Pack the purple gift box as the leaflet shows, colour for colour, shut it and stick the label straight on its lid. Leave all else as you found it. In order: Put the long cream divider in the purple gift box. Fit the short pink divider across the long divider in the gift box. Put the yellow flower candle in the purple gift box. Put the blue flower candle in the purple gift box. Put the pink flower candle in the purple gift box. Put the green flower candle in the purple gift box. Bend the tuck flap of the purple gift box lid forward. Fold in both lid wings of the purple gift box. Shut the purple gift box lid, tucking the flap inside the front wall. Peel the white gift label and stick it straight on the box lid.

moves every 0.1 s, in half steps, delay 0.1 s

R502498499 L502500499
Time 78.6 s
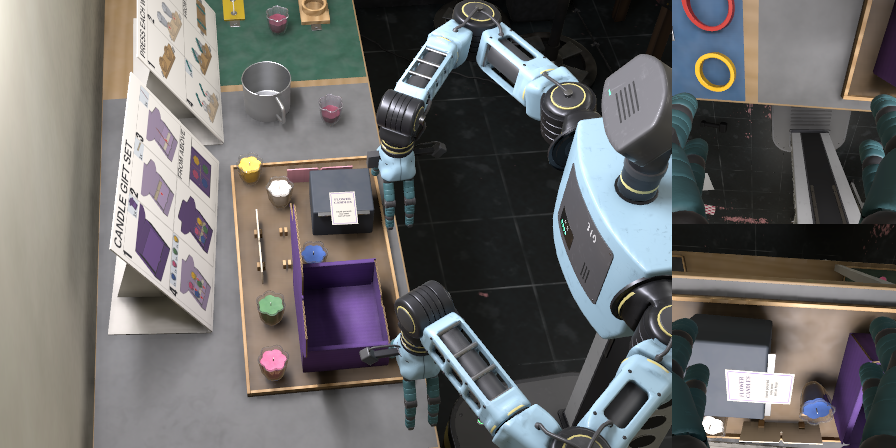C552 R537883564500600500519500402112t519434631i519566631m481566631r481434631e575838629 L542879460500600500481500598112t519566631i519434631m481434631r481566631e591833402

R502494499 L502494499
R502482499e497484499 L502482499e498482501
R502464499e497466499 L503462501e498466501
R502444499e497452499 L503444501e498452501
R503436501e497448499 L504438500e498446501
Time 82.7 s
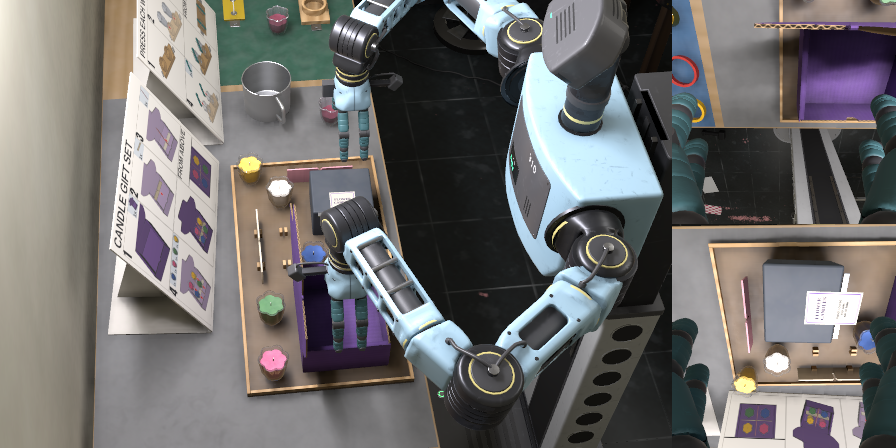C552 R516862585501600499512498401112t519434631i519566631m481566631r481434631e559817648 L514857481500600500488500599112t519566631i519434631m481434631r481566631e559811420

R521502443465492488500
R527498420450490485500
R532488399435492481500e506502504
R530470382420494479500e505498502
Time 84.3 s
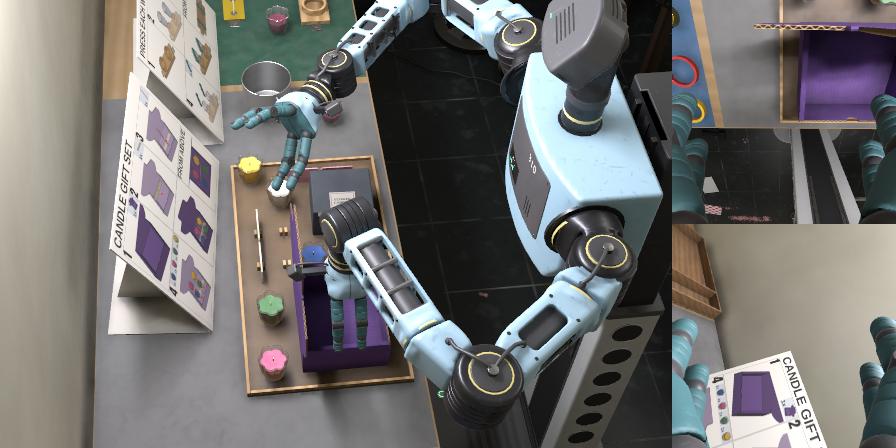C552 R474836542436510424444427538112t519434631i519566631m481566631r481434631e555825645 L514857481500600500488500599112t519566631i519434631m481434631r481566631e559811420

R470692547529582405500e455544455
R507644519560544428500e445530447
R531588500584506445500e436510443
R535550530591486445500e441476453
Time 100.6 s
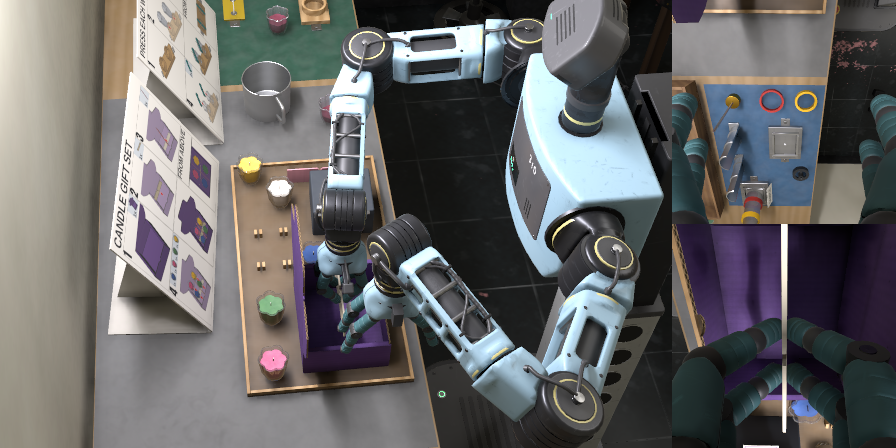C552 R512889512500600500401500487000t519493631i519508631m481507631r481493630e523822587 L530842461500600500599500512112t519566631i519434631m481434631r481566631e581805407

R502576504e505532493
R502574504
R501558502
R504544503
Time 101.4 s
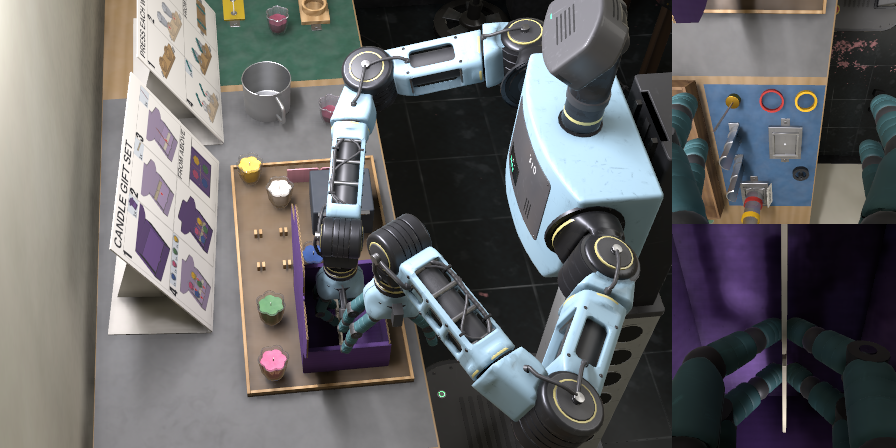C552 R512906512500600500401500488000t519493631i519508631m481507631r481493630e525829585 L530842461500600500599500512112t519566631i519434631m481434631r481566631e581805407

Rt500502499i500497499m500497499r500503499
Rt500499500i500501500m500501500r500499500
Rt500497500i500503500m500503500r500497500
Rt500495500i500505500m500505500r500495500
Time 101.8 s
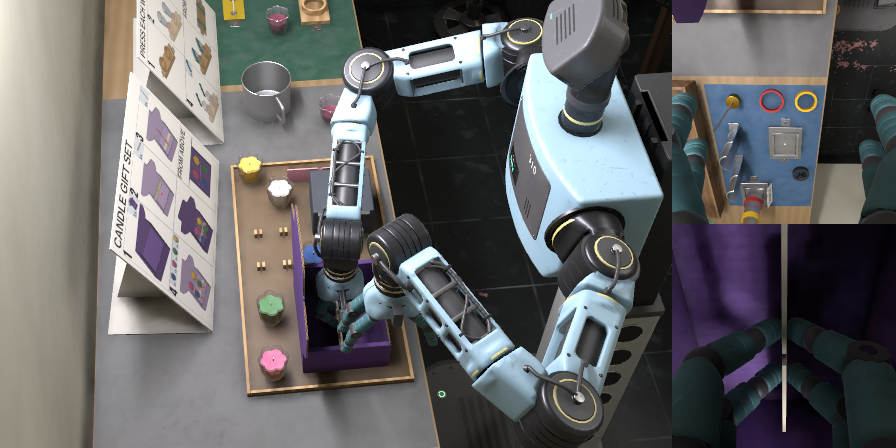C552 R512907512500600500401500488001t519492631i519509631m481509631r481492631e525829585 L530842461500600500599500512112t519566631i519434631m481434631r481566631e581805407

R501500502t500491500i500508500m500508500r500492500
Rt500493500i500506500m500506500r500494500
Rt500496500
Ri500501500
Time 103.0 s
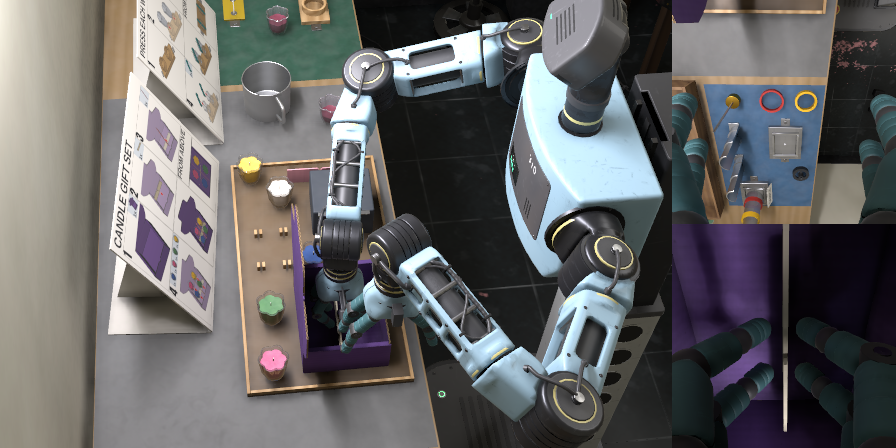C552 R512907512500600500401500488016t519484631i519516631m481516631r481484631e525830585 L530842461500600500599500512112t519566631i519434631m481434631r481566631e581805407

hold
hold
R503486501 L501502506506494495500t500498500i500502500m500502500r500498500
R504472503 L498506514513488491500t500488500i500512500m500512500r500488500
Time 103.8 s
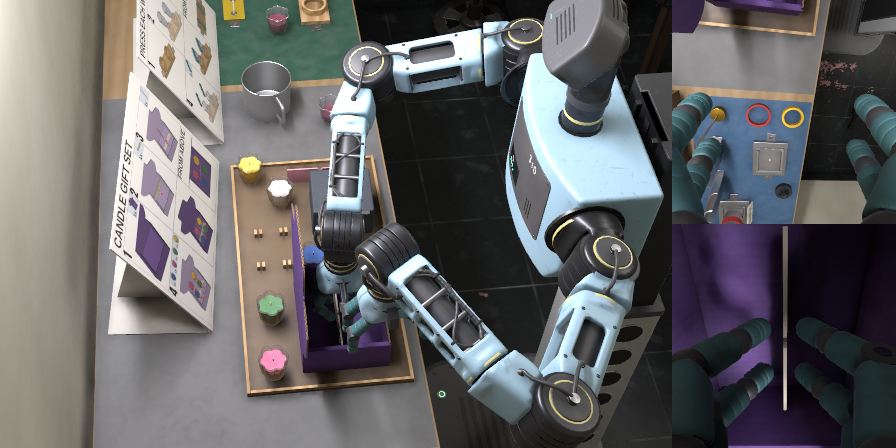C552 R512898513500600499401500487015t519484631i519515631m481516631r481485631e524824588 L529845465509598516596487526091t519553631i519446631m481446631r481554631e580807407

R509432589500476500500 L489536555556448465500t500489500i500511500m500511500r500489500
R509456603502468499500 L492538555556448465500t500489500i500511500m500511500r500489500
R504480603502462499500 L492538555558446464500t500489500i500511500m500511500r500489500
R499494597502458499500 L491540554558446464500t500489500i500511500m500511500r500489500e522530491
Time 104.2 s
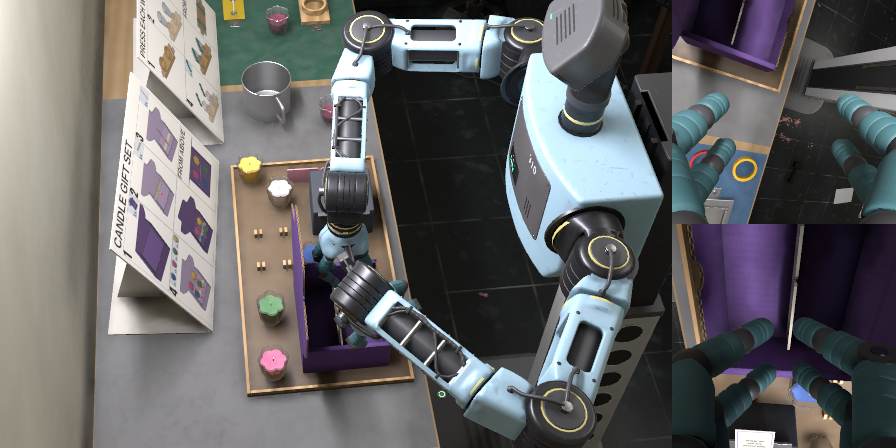C552 R513887526499600499403499474013t519485631i519514631m481514631r481486631e525819603 L527851475519585549580458542065t519540631i519458631m481458632r481542631e582812406

R490504601502448499500 L493538553558446464500t500488500i500511500m500511500r500489500
R479510611502438499500 L494538550556448465500t500488500i500512500m500512500r500488500
R471510622502428499500 L495534547553452467500t500487500i500512500m500512500r500488500
R468510628502424499500e547492590 L496532542547456470500t500494499i500513499m500513499r500487499
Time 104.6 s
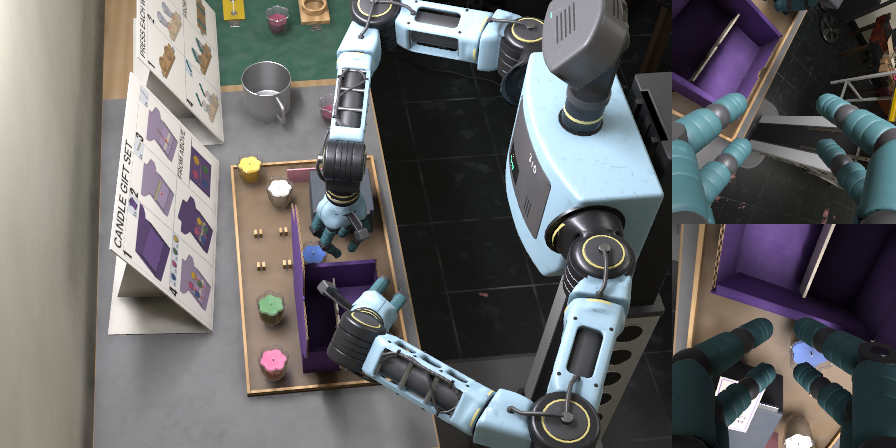C552 R511888543500600499415499447013t519485631i519515631m481515631r481486631e530818618 L526857484515560578555429544038t519525632i519471632m481471632r481529632e586817405

R470508631502422499500e554488589 L497528539546456470500t500495499i500506499m500506499r500494499
R476508631502424499500e558488585 L497528539547456472500i500506500m500506500r500494500
R486506619500432500500 L498526537545458473500t500495499i500505498m500505498r500495498e517526498
R496504603501442502500 L500522531541462475500t500499500i500503500m500503500r500497500e518528500
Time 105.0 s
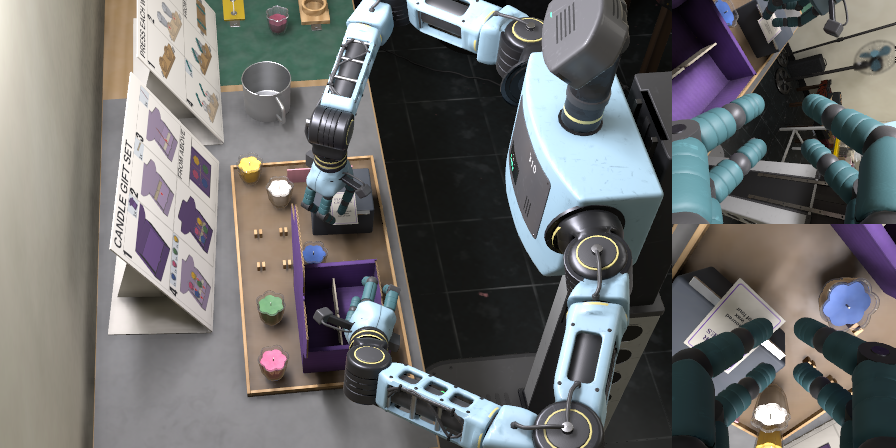C552 R506889564500600499446500416013t519485631i519515631m481515631r481486631e540816633 L524861491502536593532411533023t519519631i519480631m481480631r481520631e589822405

R502504593501450502500 L501520529538466477500t500495499i500508498m500508498r500492498e521540503
R506504589503452501500 L503520528538466477500t500500501i500501500m500501500r500499500e535568507
R510504591502452499500 L503520528536466478500t500501501i500499501m500499501r500501501e545586513
R513502594502452499500 L501518524536466478500e552590519
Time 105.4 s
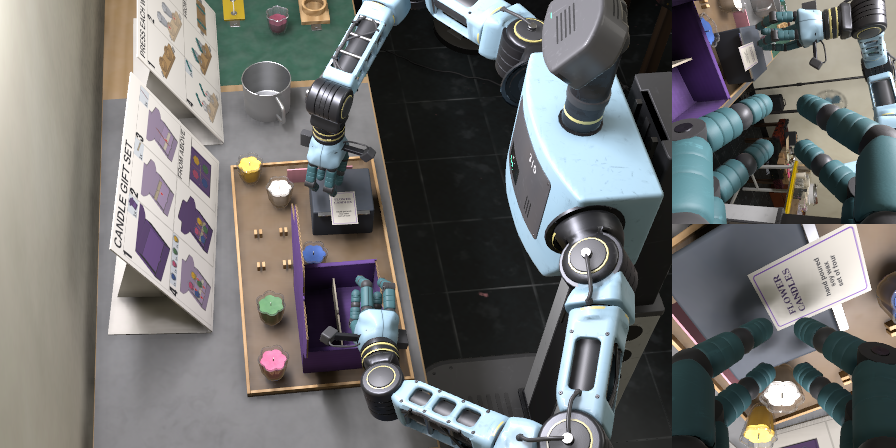C552 R506890579500600499473499404013t519485631i519515631m481515631r481486631e549815642 L524864496487515598514402517015t519516631i519485630m481485630r481515630e594831405

R516502599502450499500 L503516519532470479500e551580521
R517502601501450502500 L503512514525476483500e544564521
R515502584500458500500 L502508508515484490500
R513502561502470499500
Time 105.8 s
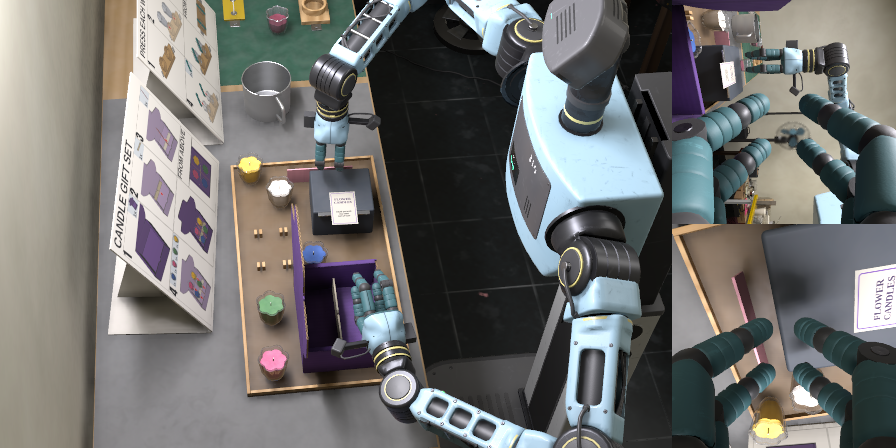C552 R508890595500600499500499400013t519485631i519515631m481515631r481486631e561815650 L523866499473501596501400502019t519518631i519483631m481483631r481518631e601842408

R507500532502482499500 L500502500504496498500
R503500514
hold
hold
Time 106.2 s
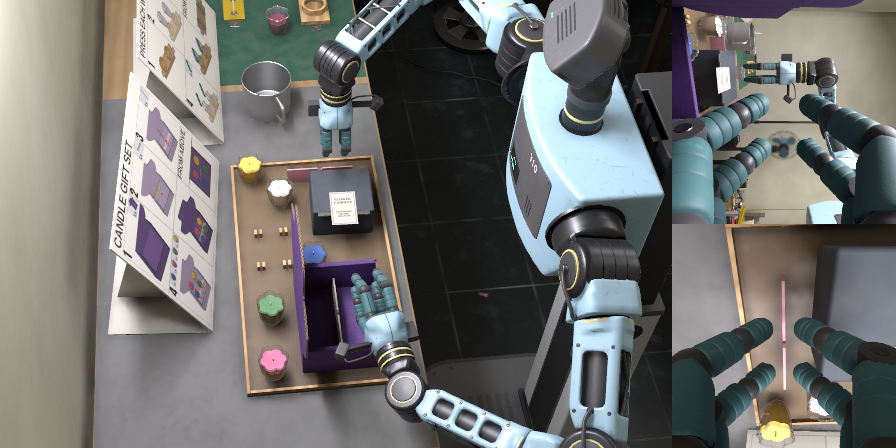C552 R509891601500600499511499401013t519485631i519515631m481515631r481486631e564815651 L523866499470500595500400499019t519518631i519482631m481482631r481518631e602843409

hold
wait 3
R501500497
hold
hold
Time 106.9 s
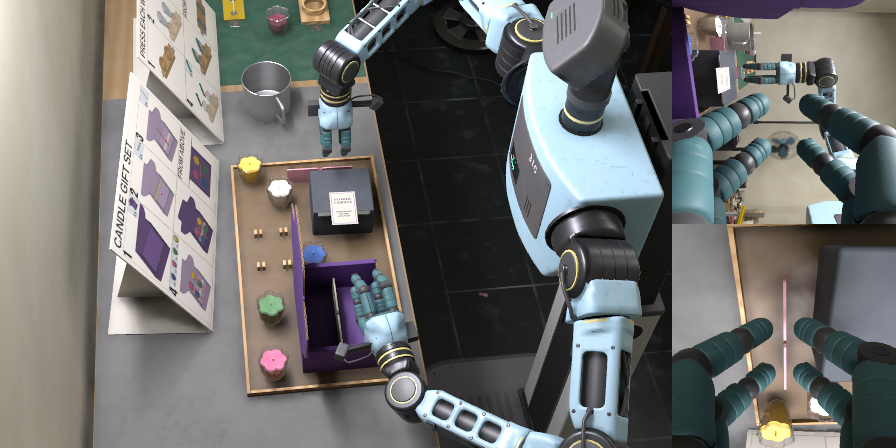C552 R509891601500600500511500401013t519485631i519515631m481515631r481486631e564815651 L523866499470500595500400499019t519518631i519482631m481482631r481518631e602843409

hold
R498504501494500501500
R493510504486500498500
R484518508474500497500
R476526510465500497500
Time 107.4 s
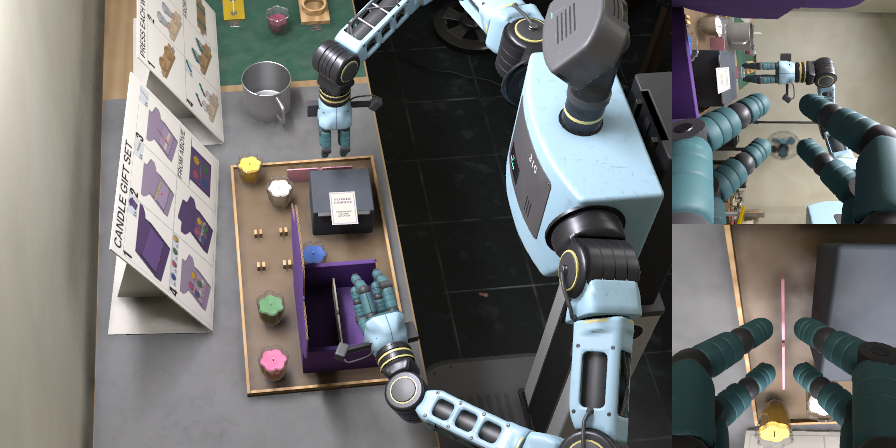C552 R508892601501600495511495401013t519485631i519515631m481515631r481486631e564816651 L523866499470499595500400499019t519518631i519482631m481482631r481518631e602843409

R472530512459500498500
R472534512458502496500
R477538512466502499500
R484542508478502500500
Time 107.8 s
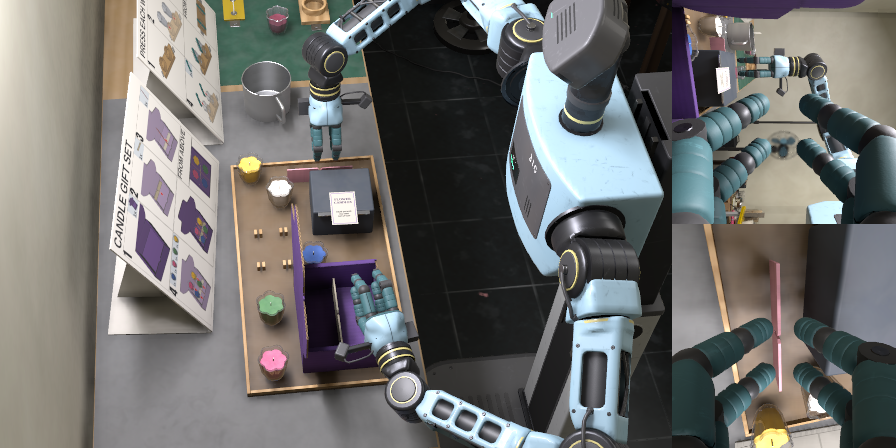C552 R504897602504596473510473404013t519485631i519515631m481515631r481486631e565817651 L523866499470500595500400499019t519518631i519482631m481482631r481518631e602843409

R493542504
R497538499496500500500
R500532500498500501500
R502528504
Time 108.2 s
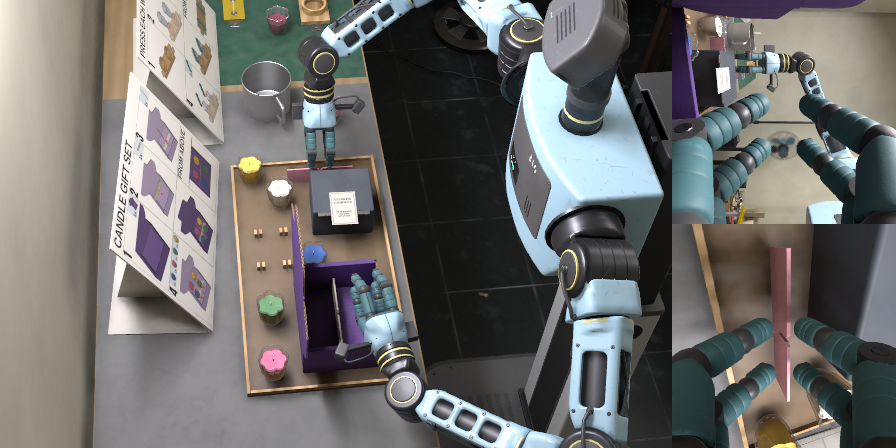C552 R502904603504594466510466406013t519485631i519515631m481515631r481486631e563819650 L523866499470500595500400499019t519518631i519482631m481482631r481518631e602843409

R502522504
R502518504
R502512504
hold
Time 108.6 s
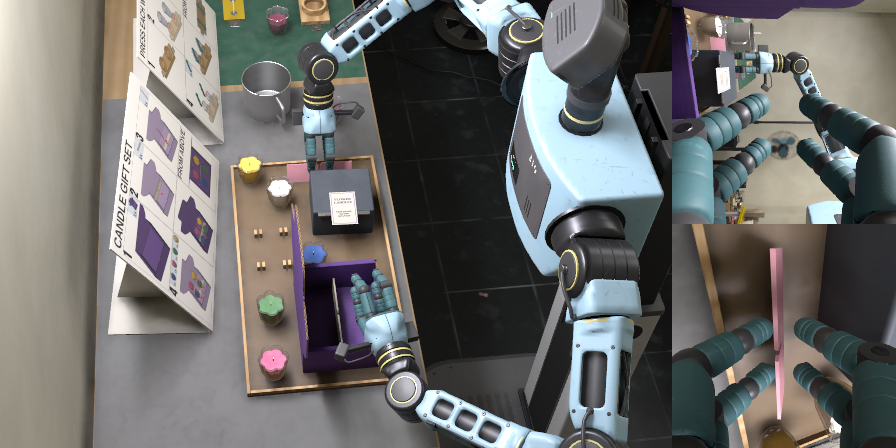C552 R502908604503594466510466407013t519485631i519515631m481515631r481486631e562820650 L523866499470500595500400499019t519518631i519482631m481482631r481518631e602843409

hold
Rt500505500i500495500m500496500r500504500
hold
Ri500495500m500496500r500504500
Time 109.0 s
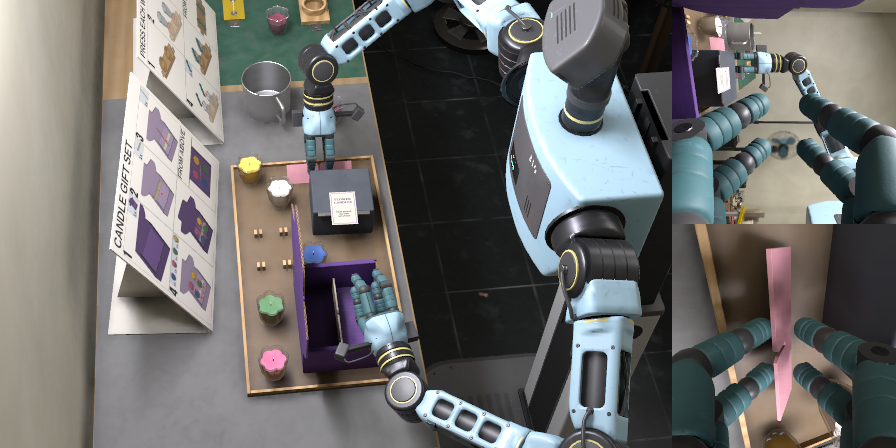C552 R502908604503594466510466406010t519487631i519513631m481513631r481487631e562820650 L523866499470500595500400499019t519518631i519482631m481482631r481518631e602843409

Rt500505500i500495500m500495500r500504500
Rt500505500i500495500r500504500
Rt500505500i500495500m500496500r500504500
Rt500499500i500500499r500504500
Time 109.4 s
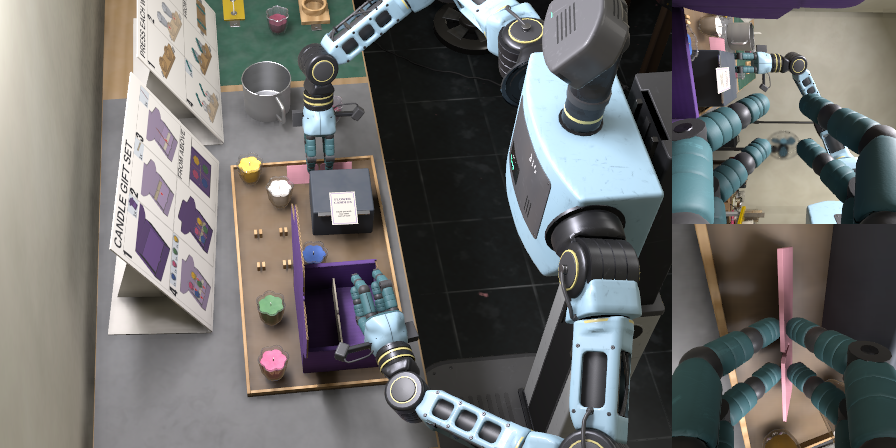C552 R502908604503594466510466406000t519492631i519509632m481509631r481491631e562820650 L523866499470500595500400499019t519518631i519482631m481482631r481518631e602843409

Rt500502499i500496498m500498499r500502499
Rt500506497i500491496m500493497r500506497
Rt500509496i500487494m500488494r500510495
Rt500510496i500486494m500487494r500512494
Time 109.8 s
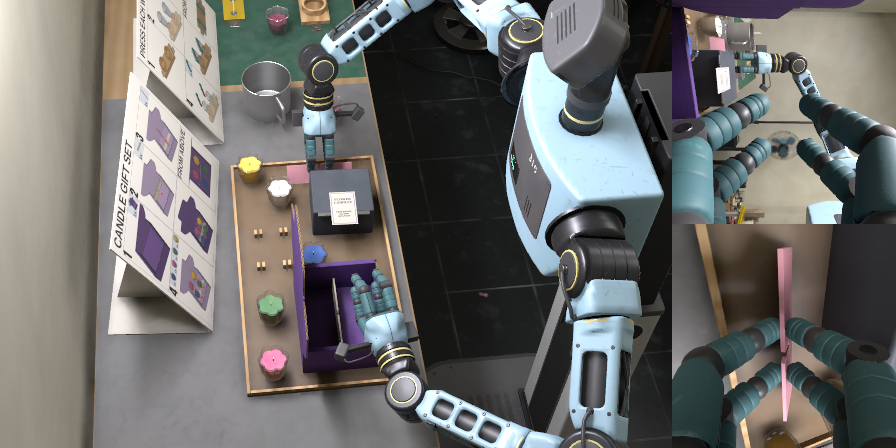C552 R502908604503594466510466406000t519493631i519508631m481508631r481493631e562820650 L523866499470500595500400499019t519518631i519482631m481482631r481518631e602843409

hold
hold
R502486499
R499470498 Le504506503
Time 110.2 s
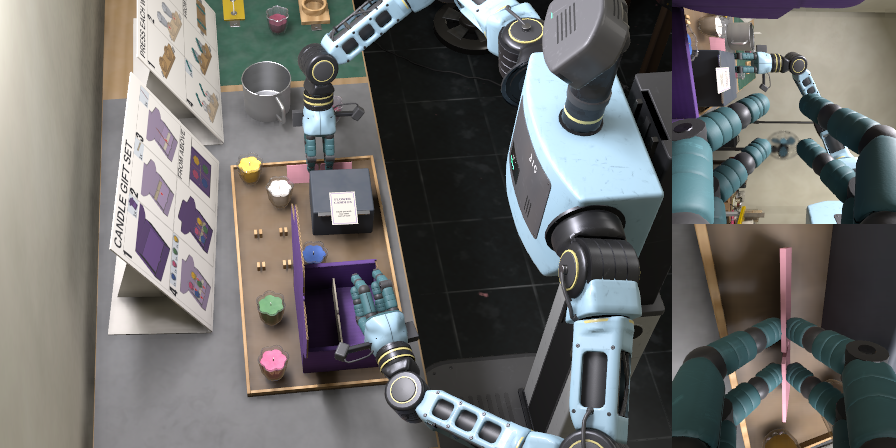C552 R502908604503594466510466406000t519494631i519508631m481507631r481493630e562820650 L523866499470500595500400499019t519518631i519482631m481482631r481518631e602843409

R489442492 L504498500
R474418484 Le506510504
R452404470497500499500 L504498500498500501500
R433400455495500498500 Le504510504
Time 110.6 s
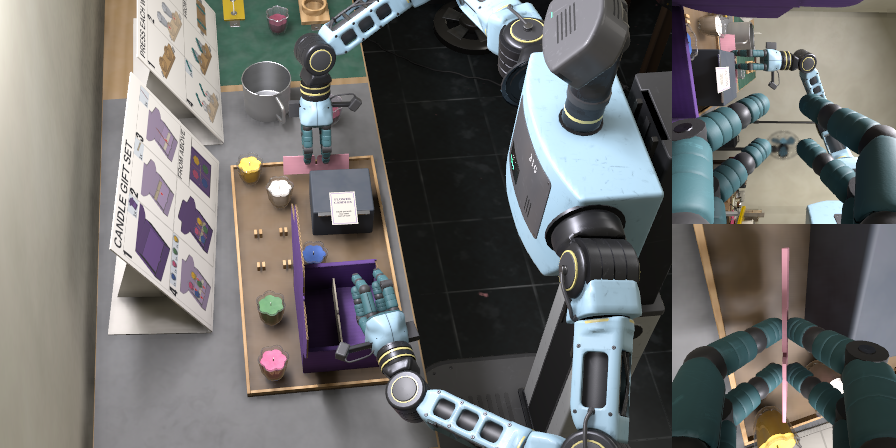C552 R498897602503594466510466407000t519494631i519508631m481508631r481493630e562818650 L523866499470500595500400500019t519518631i519482631m481482631r481518631e603844409

R432404436490500498500
R448410419484500499500
R488428401474500497500
R529446392468500498500e491494496
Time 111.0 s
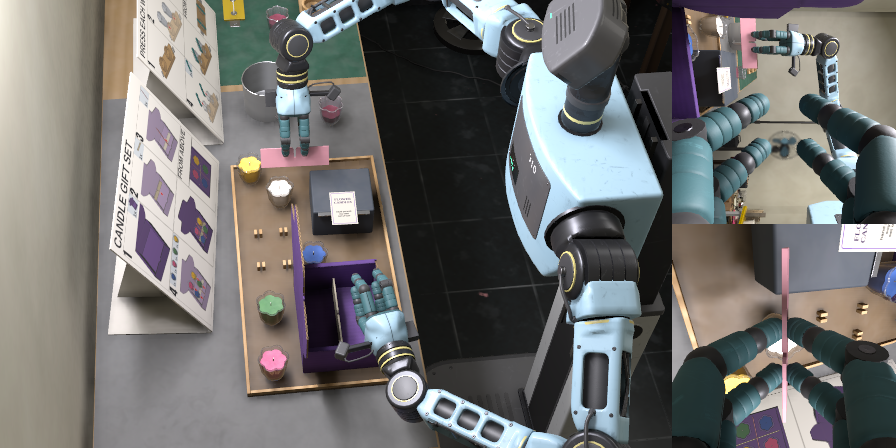C552 R489882590504591459509459409000t519494631i519508631m481508631r481493630e554816646 L523866499470500595500400500019t519518631i519482631m481482631r481518631e603845410

R560466387464498496500e510498506
R578478387462498496500e520502513
R584486386460500496500
R587488387460500496500
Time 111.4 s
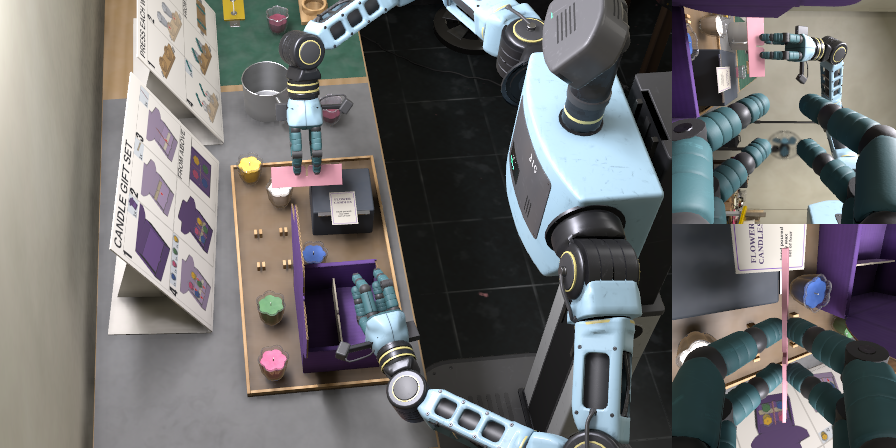C552 R499877571506581442509441419000t519494631i519508631m481508631r481493630e556816647 L523866499470500595500400500019t519518631i519482631m481482631r481518631e603845410

R589490386459500494500
R589488386457498495500
R582488383450498494500
R573490383440498492500
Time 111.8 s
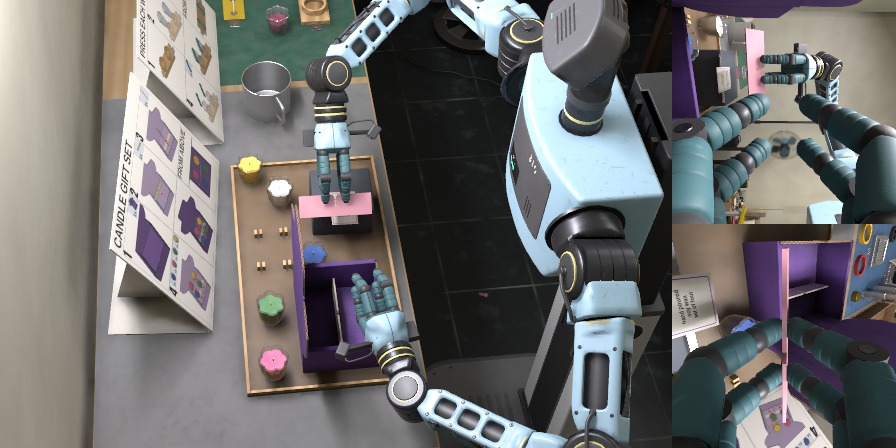C552 R513875551509565425507424435000t519494631i519508631m481508631r481493630e558819648 L523866499470500595500400500019t519518631i519482631m481482631r481518631e603845410

R555494387428498491500
R539494395421500490500
R530484409420500491500e497606468
R526472422424502491500e514618466
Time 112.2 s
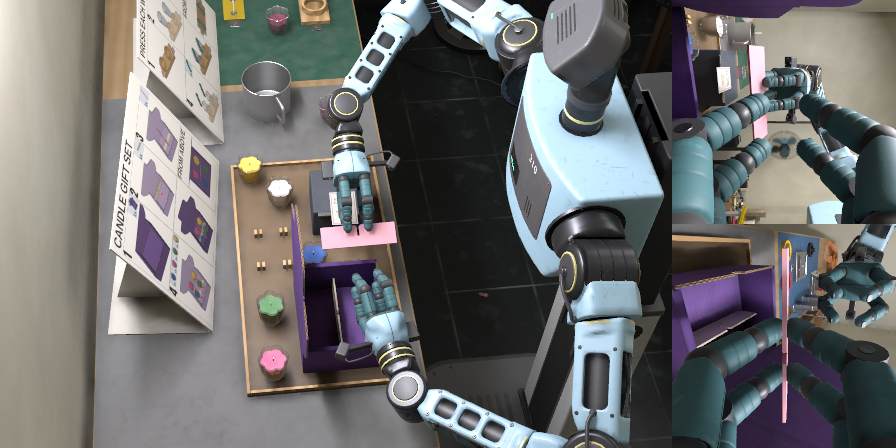C552 R521873533513529405503404471000t519494631i519508631m481508631r481493630e555830644 L523866499470500595500400500019t519518631i519482631m481482631r481518631e603845410

R522464446438504493500e525600474
R520464468457504495500e527572482
R513474487
hold
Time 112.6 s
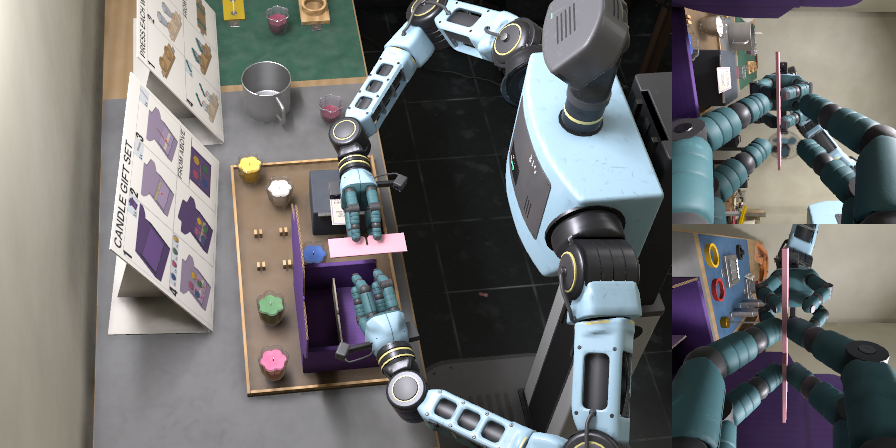C552 R524866526513502401500400498000t519494631i519508631m481508631r481493630e559843641 L523866499470500595500400500019t519518631i519482631m481482631r481518631e603845410

Rt500508496i500485493
hold
R503500501498500501500
hold
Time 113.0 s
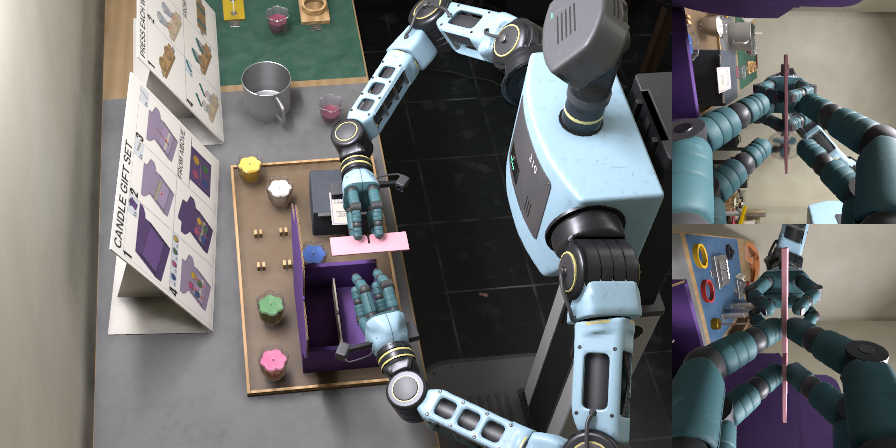C552 R524866525512500401500400500000t519494631i519508631m481508631r481493630e559844641 L523866499470500595500400500019t519518631i519482631m481482631r481518631e603845410

hold
hold
L504498507500506500500
L507498519500512500500e489518510
L513496536500522500500e478532518
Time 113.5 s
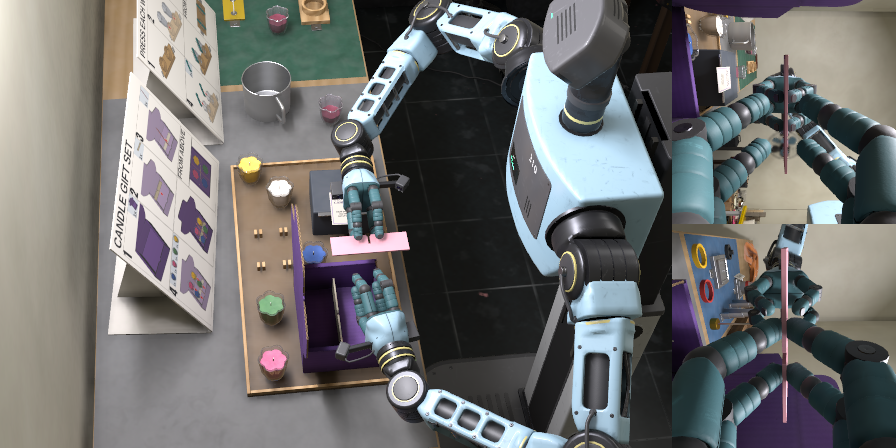C552 R524866525512500401500400500000t519493631i519508631m481508631r481493630e559844640 L524866500472500596500400500019t519518631i519482631m481482631r481518631e603845410

L516494550500528500500e469542527
L513494556500524500500e467546532
L506496557500518500500
L501496551
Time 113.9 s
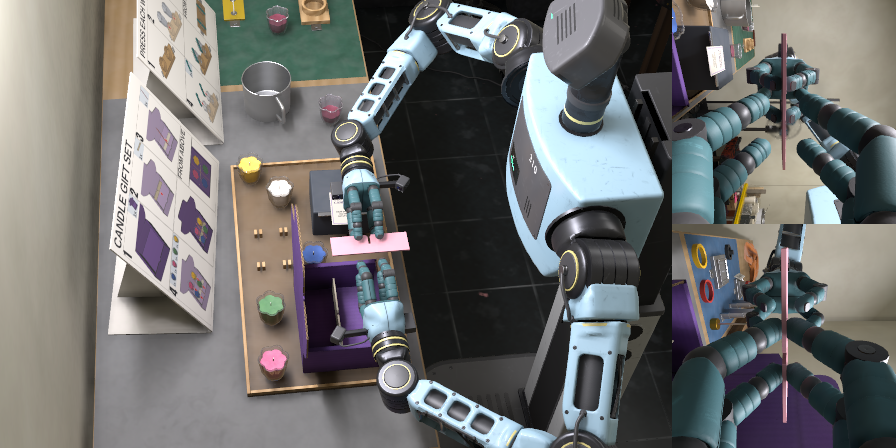C552 R524866525512500401500400500000t519493631i519508631m481508631r481493630e559844640 L526865508485500599500400500019t519518631i519482631m481482631r481518631e598852415

L500498545
L499498534
L500500527
L500500518
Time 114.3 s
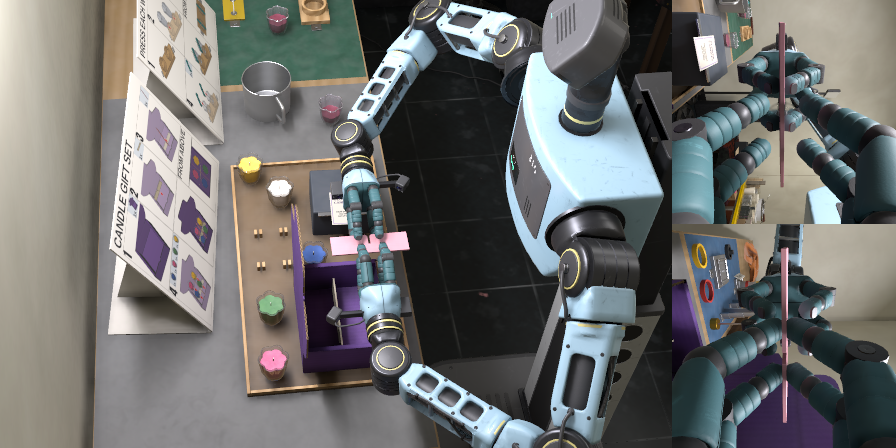C552 R524866526512500401500400500000t519493631i519508631m481508631r481493630e559844641 L525865515488500599500400500019t519518631i519482631m481482631r481518631e595855417

hold
hold
Lt500495500i500505500m500505500r500495500
hold
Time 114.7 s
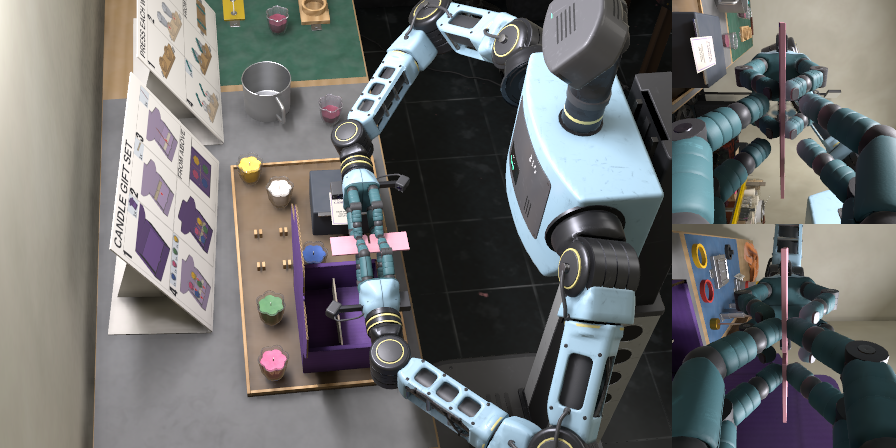C552 R524866526512500401500400500000t519493631i519508631m481508631r481493630e559844641 L525865516488500599500400500019t519518631i519482631m481482631r481518631e594856418

Lt500494500i500506500m500506500r500494500
Lt500494500i500506500m500506500r500494500
Lt500494500i500505500m500506500r500495500
Lt500494500i500506500m500506500r500494500
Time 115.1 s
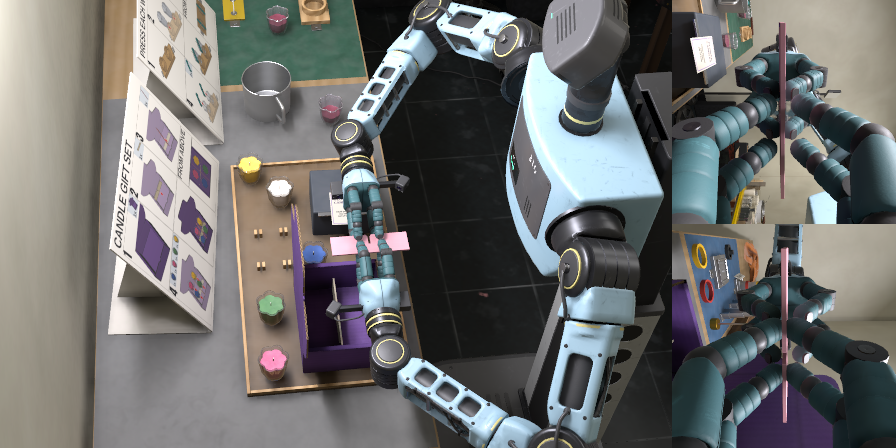C552 R524866526512500401500400500000t519493631i519508631m481508631r481493630e559844641 L525865516488500599500400500005t519510631i519489631m481489631r481511631e594856418

Lt500495500i500506500m500506500r500494500
Lt500498499i500503499m500503499r500497499
Lt500495497i500508496m500508496r500494496
Lt500492495i500512493m500513493r500489494
Li500513493m500513493r500488494
L502498499t500492496
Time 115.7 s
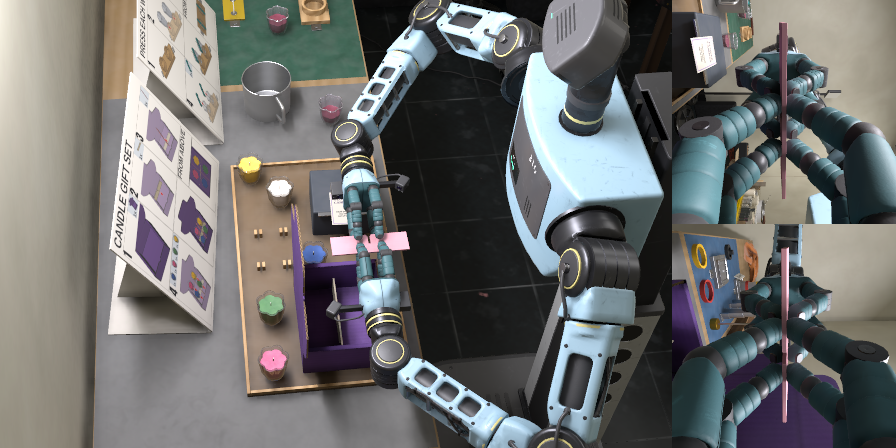C552 R524866525512500401500400500000t519494631i519508631m481508631r481493630e559844640 L525865516488500599500400500000t519507631i519493631m481493631r481507631e594856418

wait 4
L501498497
hold
hold
Rt500504499i500492497m500494498r500505498
Rt501500500i500499500m500499500r500499500
Rt500498500i500502500m500502500r500498500
Rt500496500i500504500m500504500r500496500
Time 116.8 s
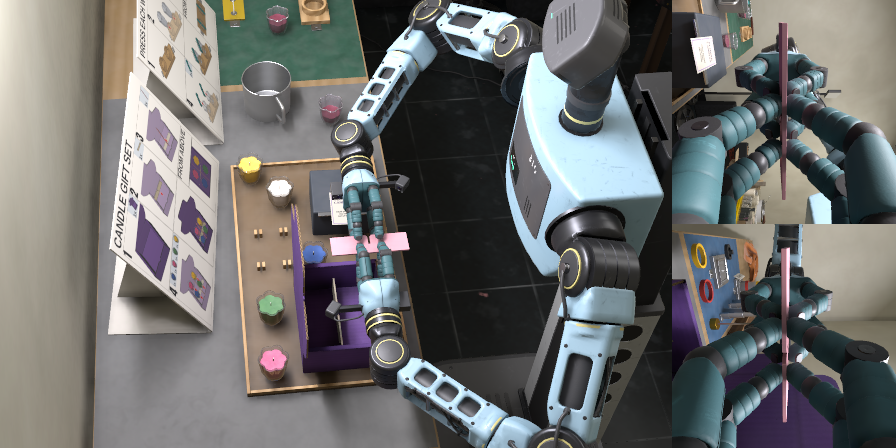C552 R524866525512500401500400500000t519493631i519509632m481508631r481492631e559844640 L525865516488500599500400500000t519507631i519492631m481493631r481507631e594856418

Rt500491499i500509499m500509499r500491500
Rt500491500i500509499m500509500r500492501
Rt500494500i500506499m500505500r500494500
Ri500502500
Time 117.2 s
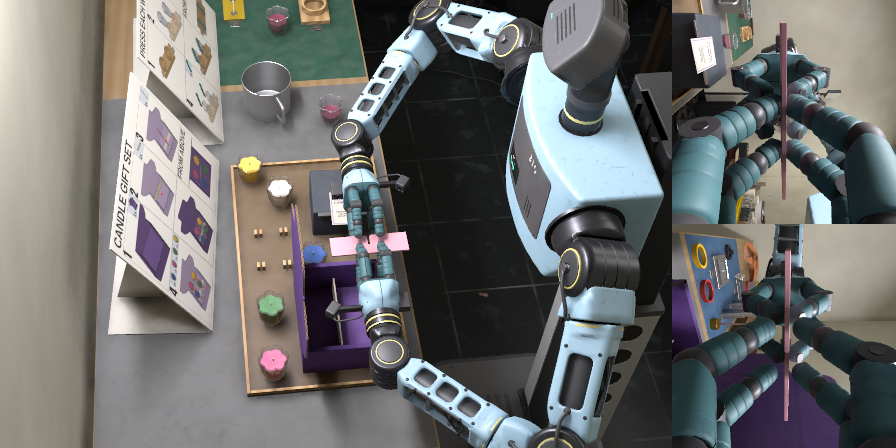C552 R524866526512500401500400500016t519484631i519517631m481516631r481485631e559844641 L525865516488500599500400500000t519507630i519492631m481493631r481507631e594856418

R500500504r500499500
R500500513
R498500528e516498510
R497498544e526496516
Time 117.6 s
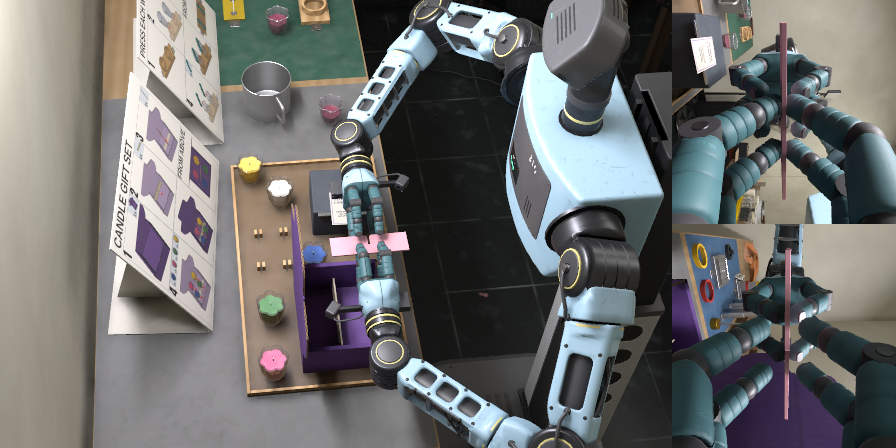C552 R524866527512500401500400500018t519483631i519517631m481517631r481483631e560844641 L525865516488500599500400500000t519507630i519492631m481493631r481507631e594856418

R496498549e530496519
R496498545e524494517
R497498530e516498510
hold
